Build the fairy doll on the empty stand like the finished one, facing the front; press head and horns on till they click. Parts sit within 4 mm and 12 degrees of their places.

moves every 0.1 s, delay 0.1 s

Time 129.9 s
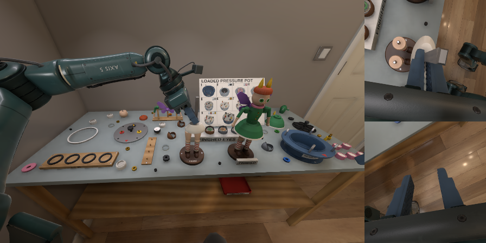C533 R622566304506595529598500479035e631534217 L507555339550586502504500400005e410517312

L500506524500499500500
L500508529
L499509524501499500500
L499509513
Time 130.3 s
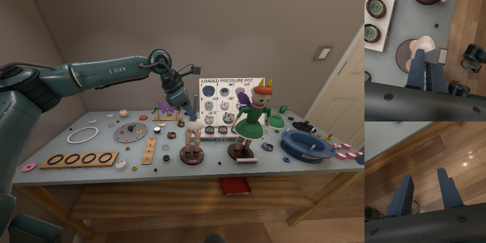C533 R622566304506595529598500479035e631534217 L507558349550586502505500400005e412519314

L500506504
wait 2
L500500500
hold
L500501500499500500500
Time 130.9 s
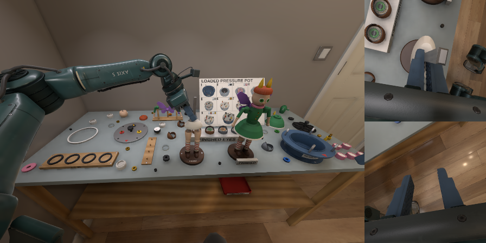C533 R622566304506595529598500479035e631534217 L507560351550586503505501400005e413521315

L500503499
L500504499
L500505500
L500506500
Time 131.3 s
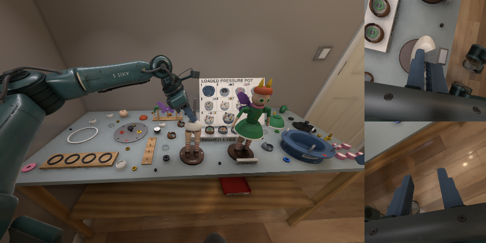C533 R622566304506595529598500479035e631534217 L507561350550586503505500400005e413521315

L500506500
L500505500
L500505500
L500505500
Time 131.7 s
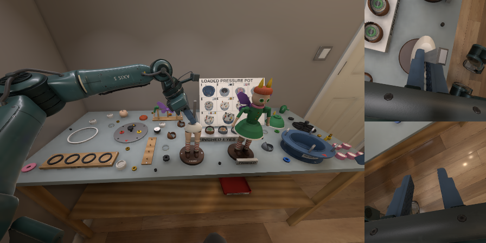C533 R622566304506595529598500479035e631534217 L507564350550586503505500400005e413522315

L500504500
L500502500
hold
hold
R500500500500500500523 L500502500500500500513
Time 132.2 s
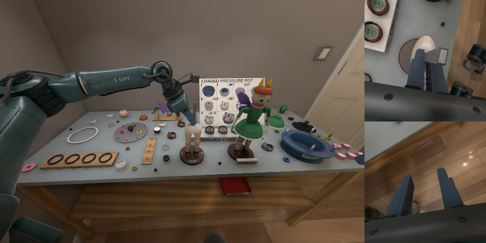C533 R622566304506595529598500479035e631534217 L507565350550586503505500400005e413523315

hold
hold
hold
hold
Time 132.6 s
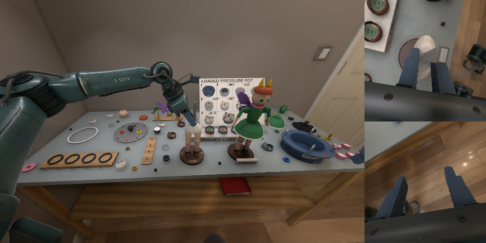C533 R622566304506595529598500479058e631534217 L507565350550586503505500400018e413523315

hold
R504502505501499500500 L498496500
R510504514504497499500 L494489500
R518508527507495498500 L489480500
R526511538511493498500 L485474500
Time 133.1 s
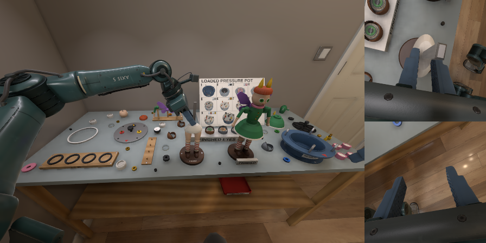C533 R624567307506595532598500480058e631534217 L506563350550586503505500400018e412522315

R528512540512493498500 L485468499
R524510533510495498500 L488463498
R515506521507497499500 L495456498500499500500
L502451497
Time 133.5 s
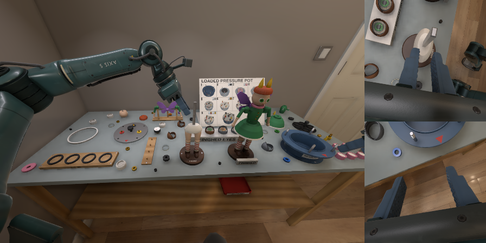C533 R634572322505589545599500489058e631534222 L500550350550586503506500400018e409518312

R502500502 L511448493500498499500e515474496
L519450490500496498500
L529459485500493498500
L540474480500491497500
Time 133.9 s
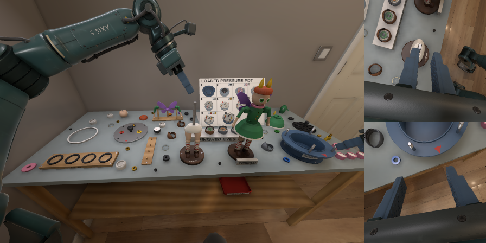C533 R636572324504588548600500491058e631534223 L504529348552586505509500400018e415508311

L546492478500489496500
L546509478500489496500
L537520482501491497500
L524523487501494498500e509497500
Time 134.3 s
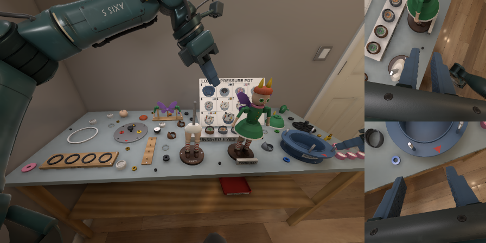C533 R636572324504588548600500491058e631534223 L522524339554583513524499403018e424502310

L512519493e503499500
L504509498500499499500
L501502500
hold
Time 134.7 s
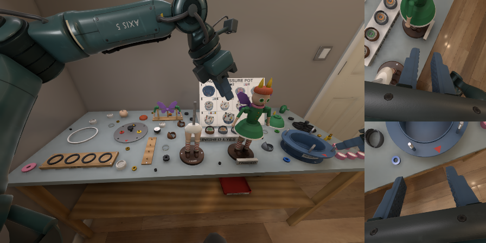C533 R636572324504588548600500491058e631534223 L528531336555582517529500404018e427501311

hold
B500499501
B500497503
B500493506
B500489509
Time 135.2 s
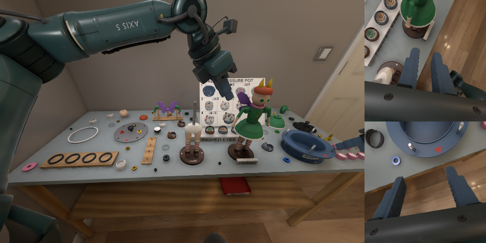C533 R636572324504588548600500491058e631534223 L528531336555582517529500404018e427501311

B500485512
B501481516
B501478519
B501475521
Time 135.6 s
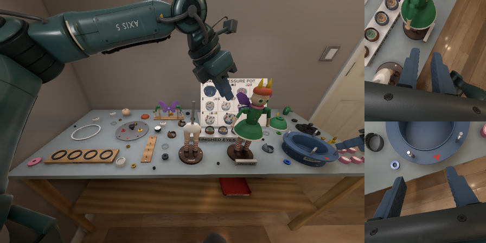C533 R636572324504588548600500491058e630534222 L528531336555582517529500404018e426501311

B501472523
B501470526
B501467529
B501465530
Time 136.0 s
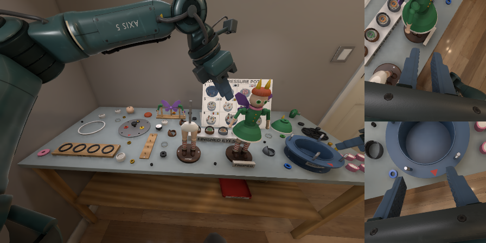C533 R636572324504588548600500491058e629534222 L528531336555582517529500404018e426501312

B501463531
B501462532
B502461534
B502461534
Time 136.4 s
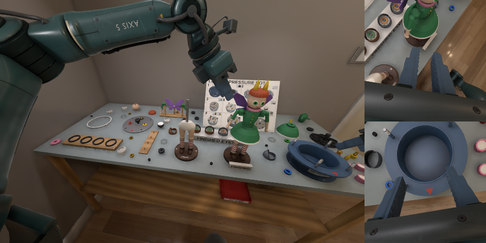C533 R636572324504588548600500491058e629534222 L528531336555582517529500404018e426501312

B502460534
B501460534
B502460534
B502462533
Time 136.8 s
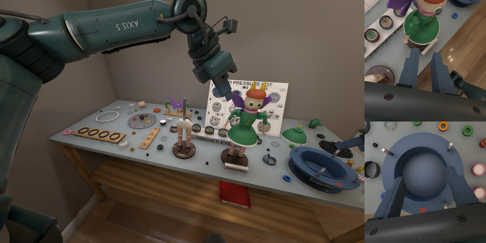C533 R636572324504588548600500491058e629534222 L528531336555582517529500404018e426501312

B502463532
B501464531
B501466529
B501468527
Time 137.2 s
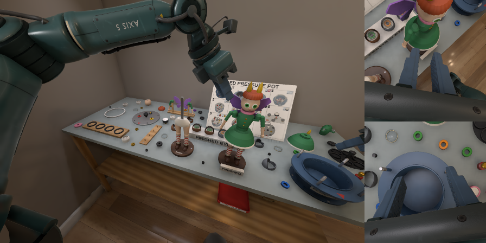C533 R636572324504588548600500491058e629534222 L528531336555582517529500404018e426501312

B501471525
B501474522
B500477520
B500480517
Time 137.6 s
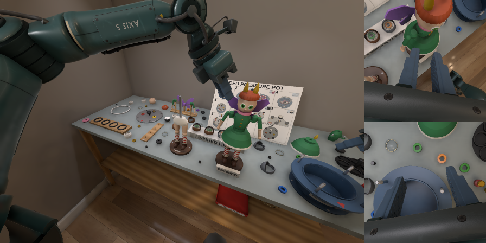C533 R636572324504588548600500491058e630534222 L528531336555582517529500404018e426501311

B500484514
B501487511
B500491508
B500495504
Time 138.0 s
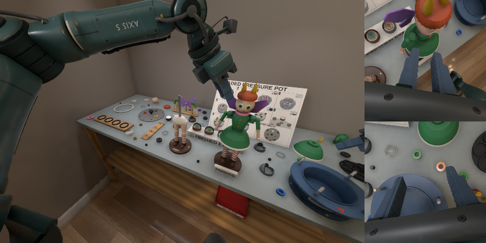C533 R636572324504588548600500491058e630534223 L528531336555582517529500404018e426501311

hold
hold
hold
hold
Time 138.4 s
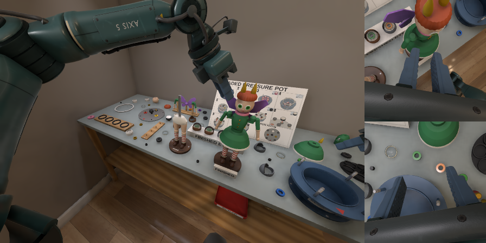C533 R636572324504588548600500491058e631534223 L528531336555582517529500404018e427501311

R507504509503498500500
R515508519506495499500
R523513530510493499500
R526516537512491499500
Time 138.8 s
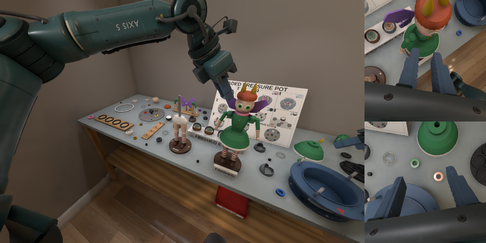C533 R640574329502585553600500495058e631534225 L528531336555582517529500404018e427501311

R523519536511492500500
R516520531508495500500
R508517522
R502512514
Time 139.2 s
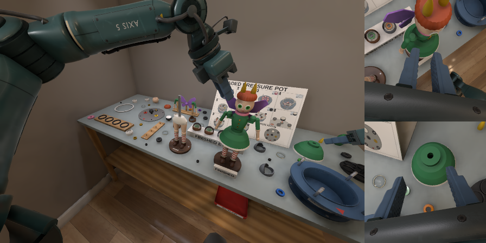C533 R648582343497577564600500505058e630537234 L528531336555582517529500404018e427501311

R500506507
hold
hold
hold
hold
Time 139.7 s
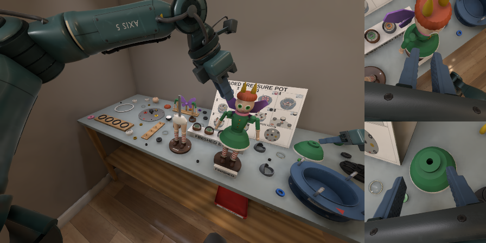C533 R648585346497577564600500505058e629538238 L528531336555582517529500404018e427501311

R503509507
R505517515501499500500
R504523520
R503522519
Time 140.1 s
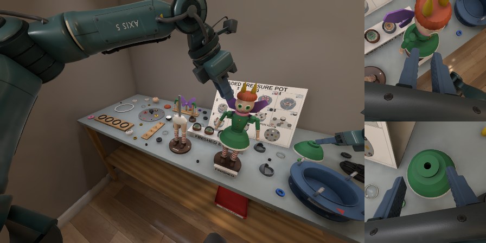C533 R649589350496576564600500506058e628539242 L528531336555582517529500404018e427501311

R500520517
R500516514
R500509508
R500503503
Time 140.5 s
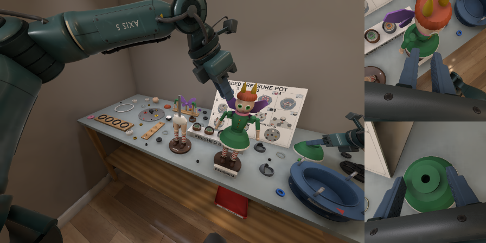C533 R649597356496576564600500506058e625543251 L528531336555582517529500404018e427501311

hold
hold
R500500499500500500460
R500500499500500500460
R500500500500500500460
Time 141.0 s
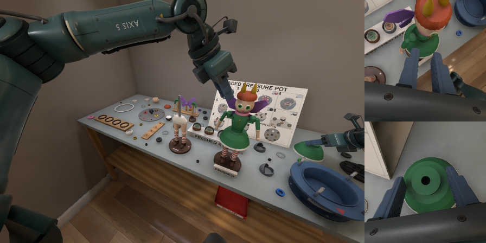C533 R649597356496576565600500506057e625544251 L528531336555582517529500404018e427501311

R500500501500500500460
R500500500500500500460
hold
R500498500 L498501500
R500490500 L490504501500497501500
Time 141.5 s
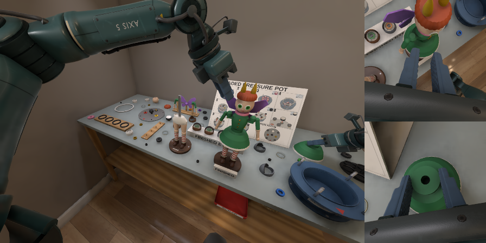C533 R649597356496576565600500506038e625544251 L528531336555582517529500404018e427501311

R499478498499500500500 L478508503500494501500
R492466491494503500500 L464513506499491502500
R484459484490505500500e503469488 L454518507499488503500
R475456483490506500500e503470488 L449520507499487503500
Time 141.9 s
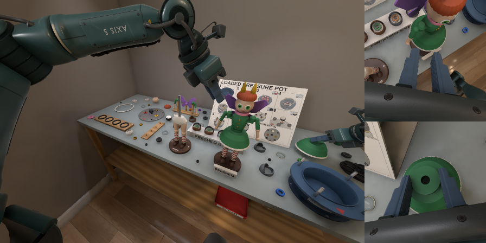C533 R648589355497578562600500504038e625539250 L520535337552583520537500407018e419502309

R468458486492506500500e501475489 L448520507499486503500
R460463494498504500500 L449520508498486503500
R455468501503502500500 L449520507498487503500
R452470506505500500500 L449520507498487503500
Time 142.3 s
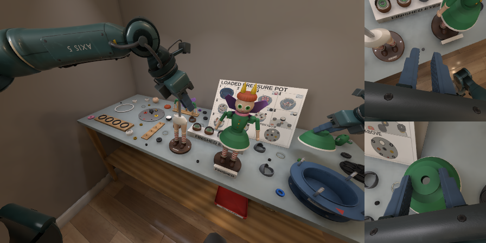C533 R636572350503584554600500496038e626529245 L498543340544585528554500416018e403506303

R451469508505498500500 L449520507498486503500e469514481
R453466509503496500500 L449520507497486503500e471514480
R456463509500494500500 L448520507497487503500e472517479
R457462508498494500500 L448520507498487503500
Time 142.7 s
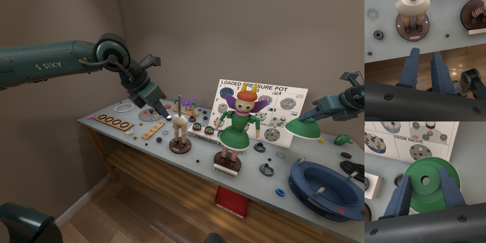C533 R616559353502580559600499498038e625524246 L477552342535588533570500428018e389513295

R458462508497496500500e484477519 L448520506498486503500
R458462508500500501500e483475517 L449519506497486502500
R458465507503504501500 L451519506497487502500
R461470506504506500500 L459516505498489502500
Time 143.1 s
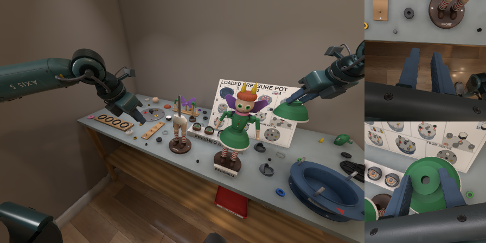C533 R598542356498582558600500503038e619514253 L455560344525590536582500443018e378522286

R467475505504506500500 L470512503498492501500
R481486503 L484506502499496501500
R494495501
hold
